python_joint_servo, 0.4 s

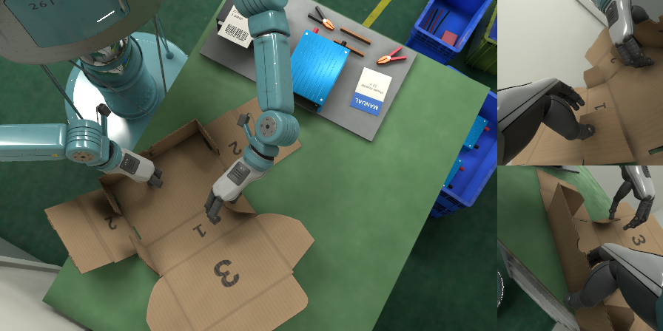R joints 43 23 -76 96 30 -63 27, 394 -28 25, -10 -15 -98, 70 69 -18, 59, tips 16 11 124, 21 88 125, 4 84 125. L joints 35 25 -35 70 89 -45 -77, 554 120 85, 32 -31 -90, -31 86 -40, 44, tips 15 -17 124, 21 -76 126, 4 -76 125. Torso joints 390. Base. Camera 754 96 1408, -19 8 -98, 40 92 0
right.servo_j([0.756, 0.402, -1.323, 1.683, 0.526, -1.104, 0.477])
right.gripper.move(0.059)
right.move_thumb(0.016, 0.011, 0.124)
right.move_index(0.021, 0.088, 0.125)
right.move_middle(0.004, 0.084, 0.125)
left.servo_j([0.610, 0.436, -0.607, 1.215, 1.559, -0.793, -1.335])
left.gripper.move(0.044)
left.move_thumb(0.015, -0.017, 0.124)
left.move_index(0.021, -0.076, 0.126)
left.move_middle(0.004, -0.076, 0.125)
torso.move(0.390)
base.move(0.000, 0.000, 0.000)

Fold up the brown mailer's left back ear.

right.servo_j([0.758, 0.389, -1.334, 1.649, 0.542, -1.121, 0.464])
right.gripper.move(0.058)
right.move_thumb(0.015, 0.012, 0.124)
right.move_index(0.021, 0.087, 0.126)
right.move_middle(0.004, 0.083, 0.125)
left.servo_j([0.734, 0.295, -0.686, 0.962, 1.507, -0.839, -1.503])
left.gripper.move(0.042)
left.move_thumb(0.015, -0.019, 0.124)
